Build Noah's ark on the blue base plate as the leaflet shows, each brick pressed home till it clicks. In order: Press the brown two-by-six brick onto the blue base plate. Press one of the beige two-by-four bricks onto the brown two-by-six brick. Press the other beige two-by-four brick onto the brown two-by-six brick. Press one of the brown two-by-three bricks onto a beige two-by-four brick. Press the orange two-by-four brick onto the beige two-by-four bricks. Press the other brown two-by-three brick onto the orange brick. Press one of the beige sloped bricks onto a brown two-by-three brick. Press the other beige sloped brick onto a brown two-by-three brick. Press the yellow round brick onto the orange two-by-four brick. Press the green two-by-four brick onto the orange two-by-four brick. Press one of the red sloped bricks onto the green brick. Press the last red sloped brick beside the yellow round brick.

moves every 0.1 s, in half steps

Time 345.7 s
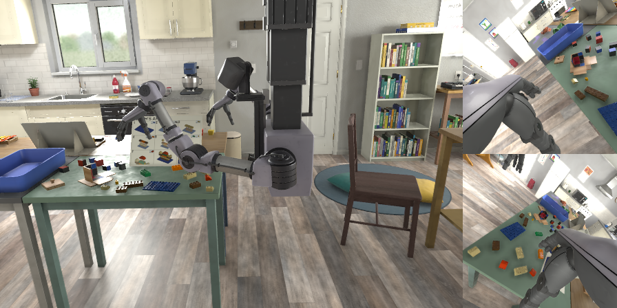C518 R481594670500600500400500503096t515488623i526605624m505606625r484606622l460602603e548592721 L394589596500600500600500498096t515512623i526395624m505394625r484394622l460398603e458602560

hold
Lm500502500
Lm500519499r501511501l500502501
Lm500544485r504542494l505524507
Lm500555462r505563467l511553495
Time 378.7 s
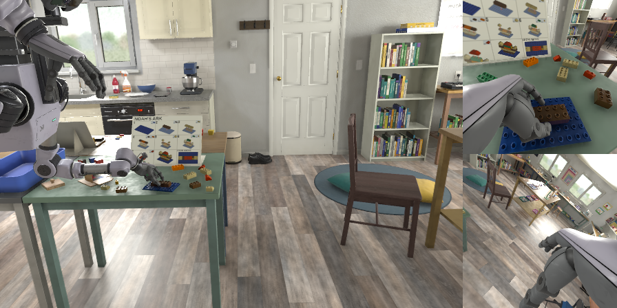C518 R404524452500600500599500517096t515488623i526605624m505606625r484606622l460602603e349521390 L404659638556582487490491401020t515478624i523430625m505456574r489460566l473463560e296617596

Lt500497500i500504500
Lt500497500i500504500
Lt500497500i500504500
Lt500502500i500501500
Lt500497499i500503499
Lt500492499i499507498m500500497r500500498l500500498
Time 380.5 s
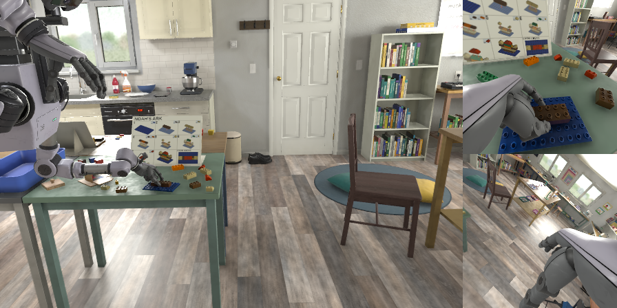C518 R405524453500600500599500517096t515488623i526605624m505606625r484606622l460602603e349521390 L404659639556582486491489401014t515476624i522437624m505456563r488458558l473462552e296617596

L492546487
hold
L494534487496498499500
L497514491500496498500l500499499
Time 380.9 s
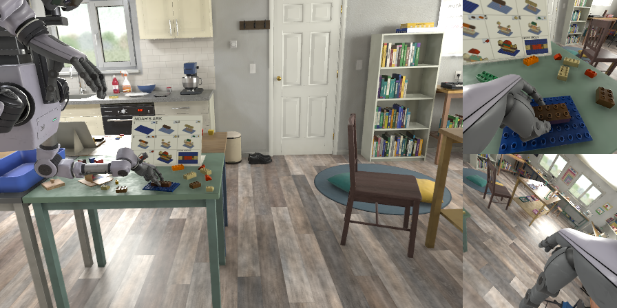C518 R405524453500600500599500517096t515488623i526605624m505606625r484606622l460602603e349521390 L404659639555582486491489401014t515475624i522436625m505455563r488457557l472461552e297617596

L499504494502496498500
L498502498500498498500
hold
hold
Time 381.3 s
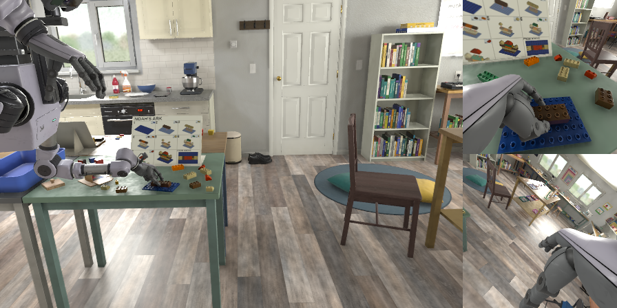C518 R404524452500600500599500517096t515488623i526605624m505606625r484606622l460602603e349521390 L404659638556582487492490401014t514475624i522436625m505455563r488457556l472460551e297617596

hold
Lt503480494i499518493
L498502500t501500500i500501500
Lt500501500i500499500
L502502500502502502500
L514498498504506513500t500500499i500500499
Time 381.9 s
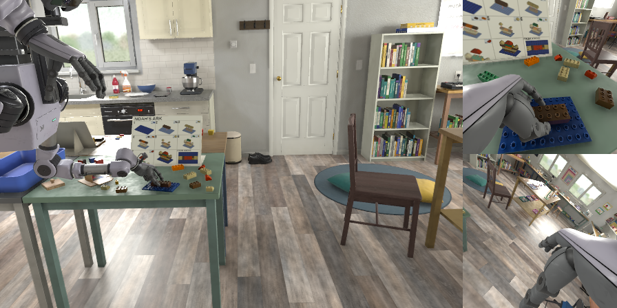C518 R404524452500600500599500517096t515488623i526605624m505606625r484606622l460602603e349521390 L404659638555582487492490401018t514478624i522434625m505455563r488457556l472460551e297617596

L525494496506510523500i500499500
L521494497505508517500t500504500i501495500m500500501r500500501
Lt501505500i501493500m500501505r500502505l500501504
Lt501503501m500502507r500503506l501503505
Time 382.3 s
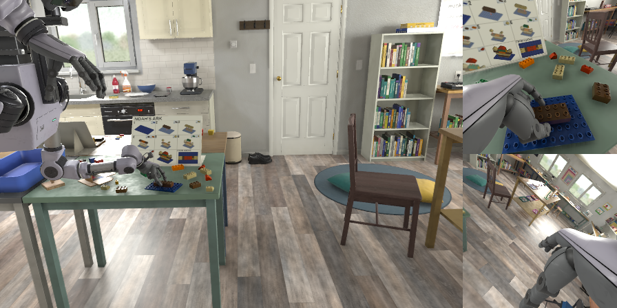C518 R404524452500600500599500517096t515488623i526605624m505606625r484606622l460602603e349521390 L407658638545588487488492401023t514480624i523430625m505455564r488458557l472460551e304619595

Lt501500501i500498501m500502508r500502507l501502506
Lm500500506r500501505l500501505
L500500500t500498500m500499504r500500504
Lt500498500i500501500l500500502
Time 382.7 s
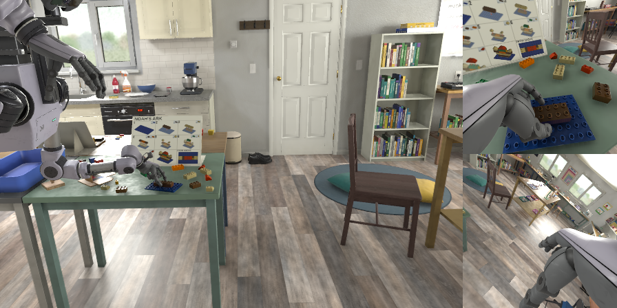C518 R404524452500600500599500517096t515488623i526605624m505606625r484606622l460602603e349521390 L407658638546588487488492401023t515481625i523427626m505457572r489460564l473462558e304619595

Lt500494500i500505500l500500501
L500502500t500495500i499506500m500500501
Lt500495500i499506500
Lt500496500i499507500
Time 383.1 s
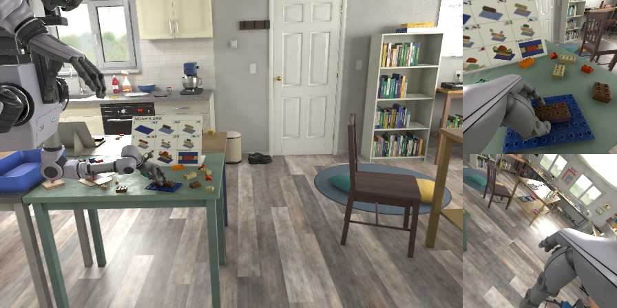C518 R404524452500600500599500517096t515488623i526605624m505606625r484606622l460602603e349521390 L407659638546588487488492401016t515476625i522432626m505456574r489460566l473462559e304619595

Lt500497499i499505498
Lt501493498i500508497m500500498r500500498l500500498
Lt501488497i499511496m500500497r500500497
Lm500500497l500500497
Lm500500497r500500497
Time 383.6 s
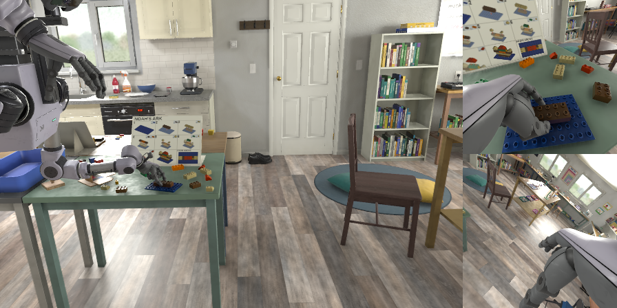C518 R404524452500600500599500517096t515488623i526605624m505606625r484606622l460602603e349521390 L407659638546588487488492401015t514475624i522434625m505456572r489460563l473462557e304619595

Lm500500497r500500497l500500498
L500502500t502485497i499514496m500500497l500500498
L500506498500498502500t504473491i498525490m500500497r500500497l500500498
L498510498498496502500t505463484i497535482m500500497l500499498
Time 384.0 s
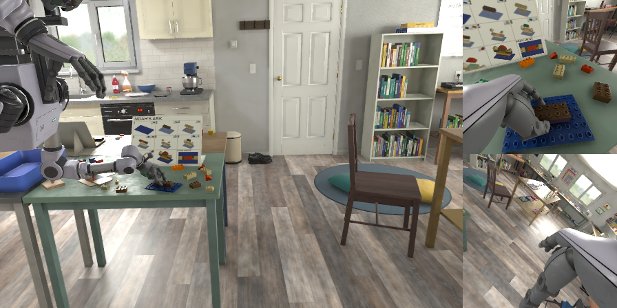C518 R404524452500600500599500517096t515488623i526605624m505606625r484606622l460602603e349521390 L407659638545588487488492401014t514474624i522434625m505456568r489460560l473462555e304619595

L497514495t505463484i497535482m500500497r500499497l500499498
L494518497498498502500t506463484i497536481m500500497l500499498
L495522495497500504500m500500497l500499498
L495526495495500503500m500499498r500499499
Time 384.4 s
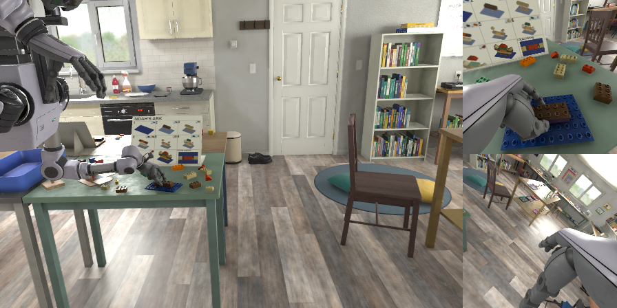C518 R405524452500600500599500517096t515488623i526605624m505606625r484606622l460602603e349521390 L407659638546588487490491401012t514473624i522435625m505456564r488459557l473461552e304619594

L493532495495500503500
L491536492
L491538490495500505500r500499499l500499499
L489542490
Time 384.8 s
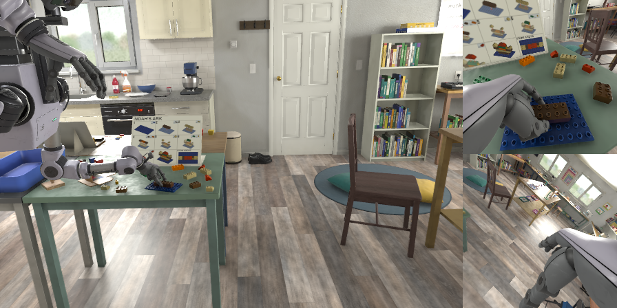C518 R405524453500600500599500517096t515488623i526605624m505606625r484606622l460602603e349521390 L407660638547587485489489401013t514473623i522435625m505455563r488458556l472460551e304619595

hold
L489538490
L493520493501498504500
L497502495506498503500
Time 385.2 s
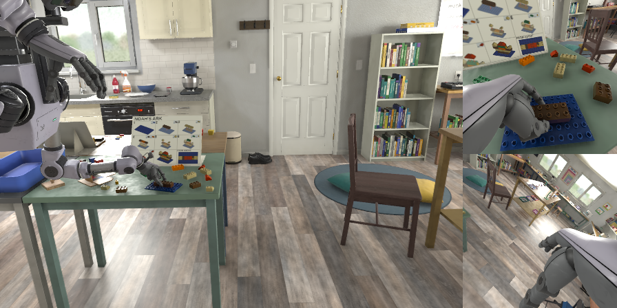C518 R405524453500600500599500517096t515488623i526605624m505606625r484606622l460602603e349521390 L407660638547587486489490401013t514474623i522435625m505455563r488457556l472460551e303619595

L498498498506500503500
hold
hold
hold
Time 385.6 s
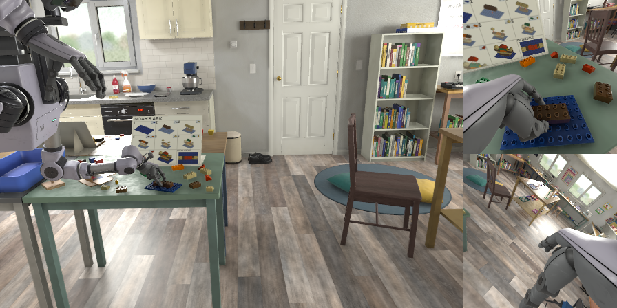C518 R404524452500600500599500517096t515488623i526605624m505606625r484606622l460602603e349521390 L407659638545588488489491401013t512474623i522435625m505455563r488457556l472460551e304619594

Lt505471490i498528488
L500500500t502490498i499510497
L500498500t500501500i500499500
L500496500
L500490500t500501500
L500486500i500500499
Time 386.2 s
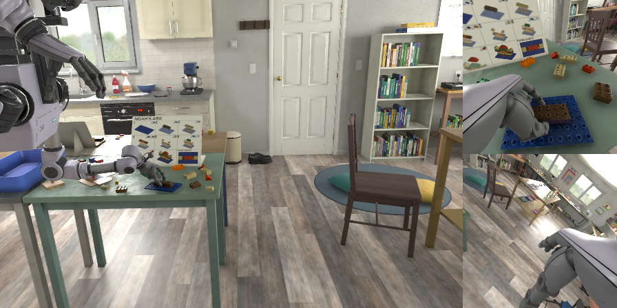C518 R404524452500600500599500517096t515488623i526605624m505606625r484606622l460602603e349521390 L407658638545588488489492401017t512476624i522433625m505455563r488457556l472460551e304619594

L502480502500496500500t500502500i500498500
L505476505500494500500t502507500i501493500m500501503r500501503l500501502
L512472510500488498500t502510500i501489501m500501507r500502506l501502505
L519472517501480496500t502510500i501489500m500502507r500503507l501503506
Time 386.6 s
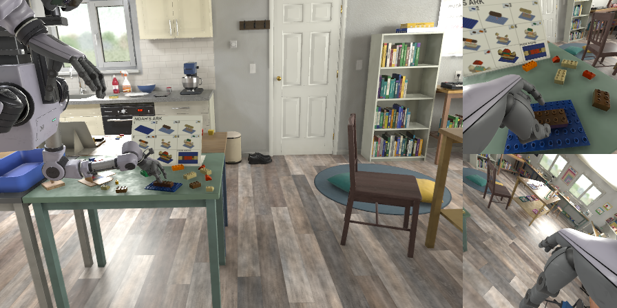C518 R404524452500600500599500517096t515488623i526605624m505606625r484606622l460602603e349521390 L408653639546588490494492401025t513482624i523426625m505456566r488458559l472461553e306619595

L527478523499470494500t501505500m500500506r500501506l500502505
L530486527499466494500i500498500m500500504r500500504l500500504
L534492530501464494500t501500501m500499503r500500503l500500503
L536494530501462494500m500500502
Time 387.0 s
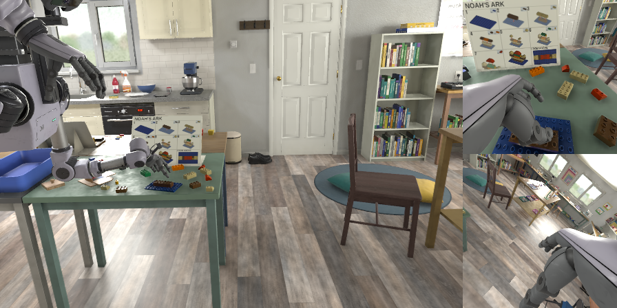C518 R404524452500600500599500517096t515488623i526605624m505606625r484606622l460602603e349521390 L415649645551586502517491402034t514487624i523420625m505457573r489460565l473462559e317621594

L536496530501462492500
L536496530501460492500m500500501
L536500530501462494500
L536502528503462494500
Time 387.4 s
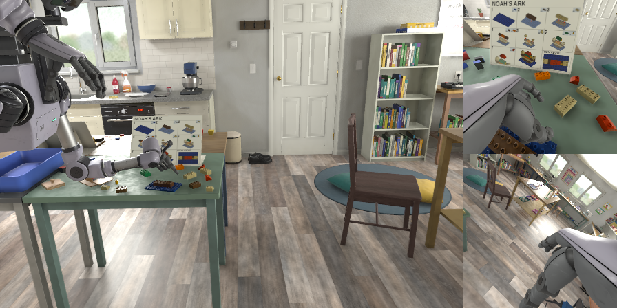C518 R404524452500600500599500517096t515488623i526605624m505606625r484606622l460602603e349521390 L422649652553583517544490411033t515487625i523420625m505456574r489460566l473463559e332620594

L536504530505462495500
L536506528503462494500
L536510530503462494500
L534512528503464494500
